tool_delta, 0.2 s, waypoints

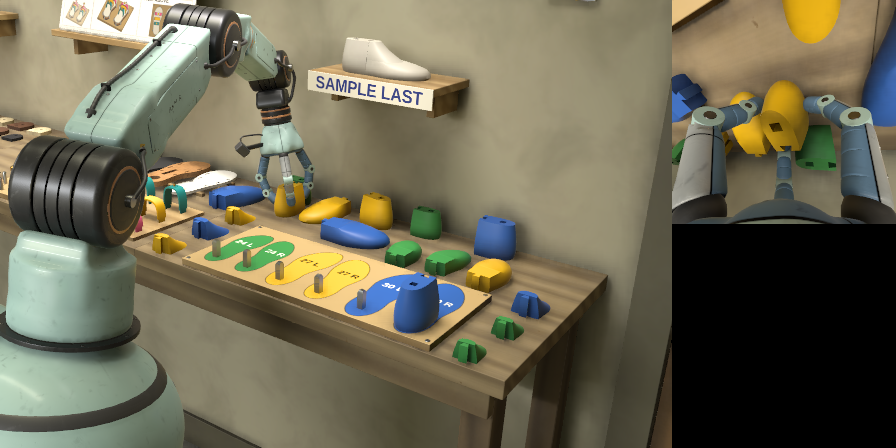R -76 517 1523, 18 98 -11, -12 13 98, 50, tips 0 -33 146, 29 17 147, -29 17 147. Base. Camera 552, 1 35 94, 100 -3 0

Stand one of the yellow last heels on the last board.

R500500500500500500484t500501499i496498498m503498498 B500500500
